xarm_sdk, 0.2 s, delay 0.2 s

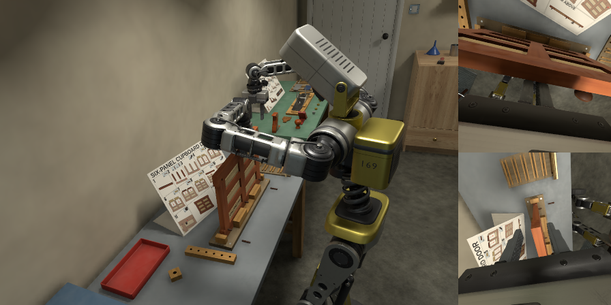R 498 -197 362, 0 0 -100, -98 -21 0, 45. L 427 24 296, 0 0 -100, 21 -98 0, 7. Base. Camera -253 991 947, 54 -69 -48, -81 -57 -9
right.set_servo_cartesian([498.2, -197.0, 361.9, 179.9, 0.1, -78.0])
right.set_gripper_position(349)
left.set_servo_cartesian([427.4, 24.5, 295.8, 179.9, -0.2, 11.9])
left.set_gripper_position(50)
base.move(0.0, 0.0, 0.0)

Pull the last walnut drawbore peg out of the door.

right.set_servo_cartesian([493.4, -173.2, 361.7, 179.9, 0.0, -78.0])
left.set_servo_cartesian([401.4, 18.7, 295.6, 179.9, -0.2, 11.9])
left.set_gripper_position(0)
base.move(-0.1, 0.0, 0.0)
